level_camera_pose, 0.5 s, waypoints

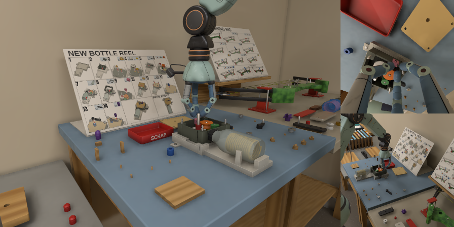R 81 165 630, 0 100 0, 80 0 59, 13, tips 0 -16 146, 12 8 146, -12 7 146. Base. Camera 243, 0 26 97, 100 1 0
R520541407500600500580500559013t500500500i500500500m500500500 B500500500

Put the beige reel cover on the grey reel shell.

R519540406500600500580500559022t500497500i504502501m495502500
